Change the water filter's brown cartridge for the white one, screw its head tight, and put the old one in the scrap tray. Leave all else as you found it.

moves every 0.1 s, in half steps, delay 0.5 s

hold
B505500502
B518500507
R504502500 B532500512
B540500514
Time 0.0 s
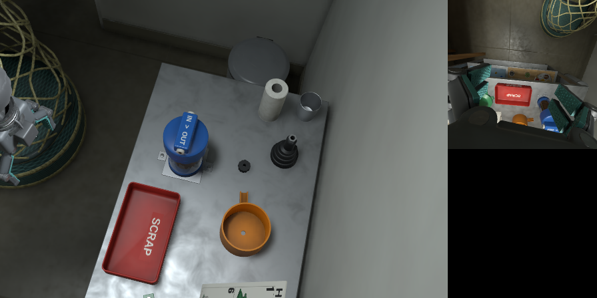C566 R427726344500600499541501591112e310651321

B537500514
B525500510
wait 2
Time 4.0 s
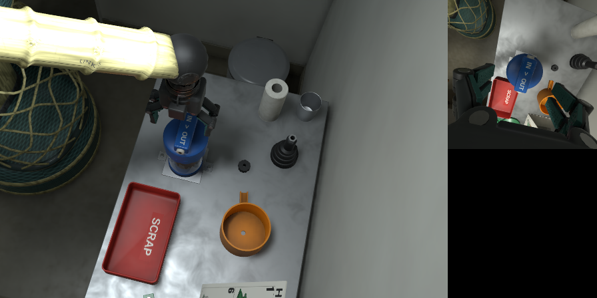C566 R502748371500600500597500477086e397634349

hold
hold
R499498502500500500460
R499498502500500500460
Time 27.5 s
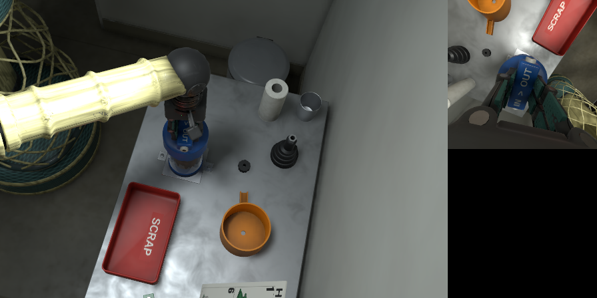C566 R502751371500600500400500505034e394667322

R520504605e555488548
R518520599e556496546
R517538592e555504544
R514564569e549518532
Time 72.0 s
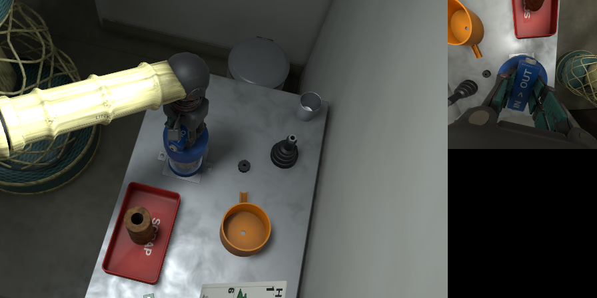C566 R502758371500600500430500572034e396668322

R500494500500460500540e498516490
R498496499500420500536
R500496500500400500500e496524485
R501496503500396500500e496530483
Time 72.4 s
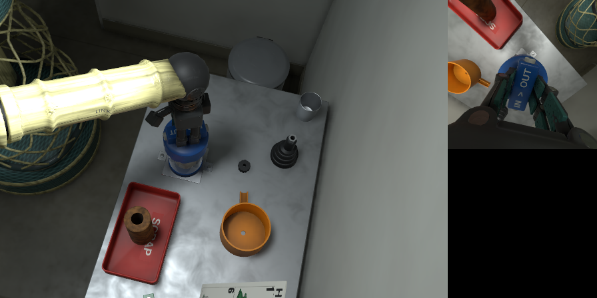C566 R503758372500600500483500599055e397663326

R501498503500396500500
R500498500500396500500e497526486
R500498500500396500500
R500498500498396499500e498526488
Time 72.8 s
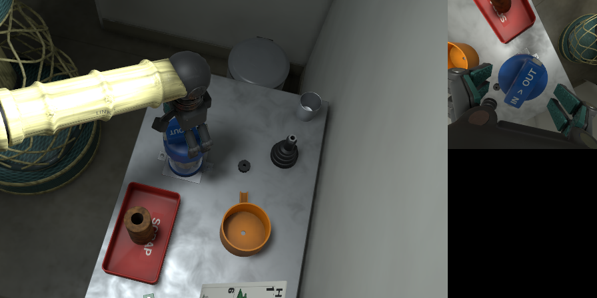C566 R503757371500600500437500578112e396667323

R499500502500396500500
R499502502500396500500e498524490
R500502500500396500500
R500504500500396500500e500524491
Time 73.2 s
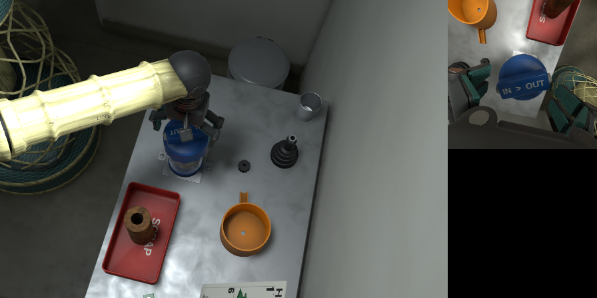C566 R503756371500600500400500509112e396672320

R499502502500398500500
R499504502500396500500e500524491
R501502503500402500460
R500504500500426500460
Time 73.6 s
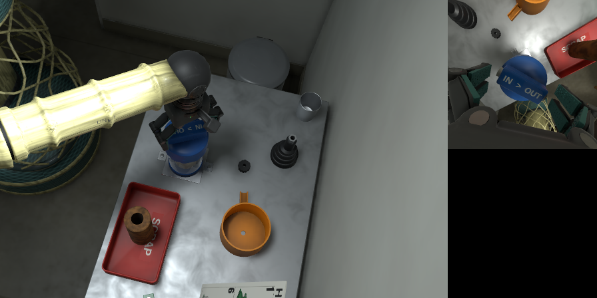C566 R503757371500600500424500435112e395677318

R500506500498454499460e502514496
R500504500498480499460
R499500502500496500460
R499498502500500500460
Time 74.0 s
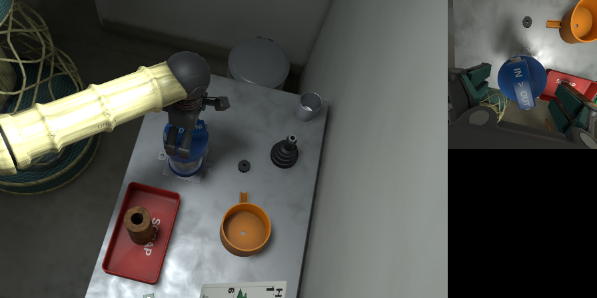C566 R503757372500600500491500400109e396682317

R500500500500500500465
hold
hold
R500500500500544500500
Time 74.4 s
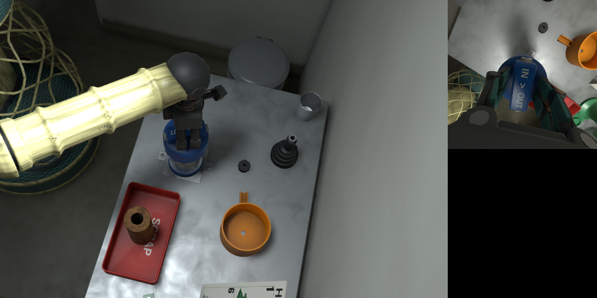C566 R503758372500600500513500401035e396684316

R500500500500590500500e498486504
R500500500500604500500
R500500500500602500500e499482506
R499500502500604500500
R501500503500604500500e499482506
